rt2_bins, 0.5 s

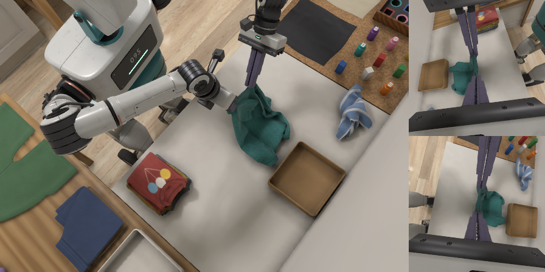R 459 31 168, 20 28 -94, 98 -14 16, 3. L 472 129 169, 7 -55 -83, -98 13 -17, 3. Base. Camera 692 -330 1065, -26 25 -93, 85 52 -10

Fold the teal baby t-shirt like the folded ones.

0 89 133 82 130 141 129 255 89 134 81 130 142 129 255 128 128 128
